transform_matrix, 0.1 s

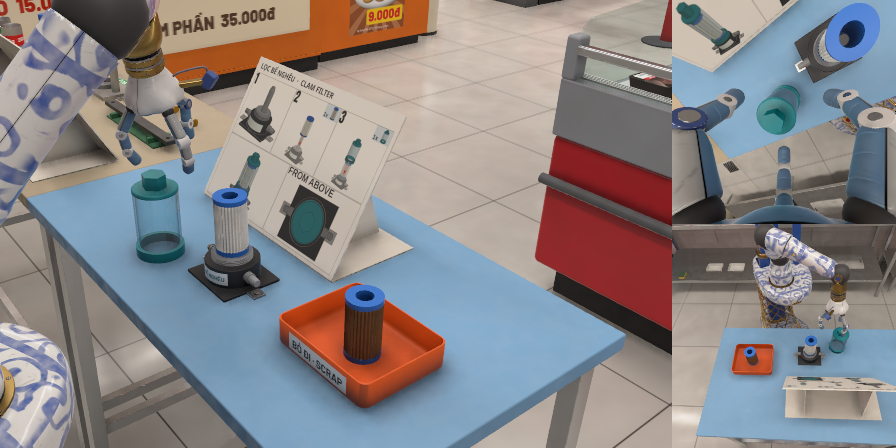R 573 81 1005, 23 -2 -97, -97 -11 -23, 98, tips 0 -57 147, 49 28 147, -49 28 147. Base. Camera -310 -701 1498, 78 41 -48, 48 -88 2
matrix: 0.105 -0.968 0.228 0.573 -0.994 -0.112 -0.018 0.081 0.043 -0.225 -0.973 1.005; gripper: 0.098; thumb: 0.000 -0.057 0.147; index: 0.049 0.028 0.147; middle: -0.049 0.028 0.147
base: 0.000 0.000 0.000

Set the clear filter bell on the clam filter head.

matrix: 0.179 -0.978 0.106 0.575 -0.983 -0.181 -0.009 0.106 0.028 -0.103 -0.994 1.004; middle: -0.049 0.029 0.147
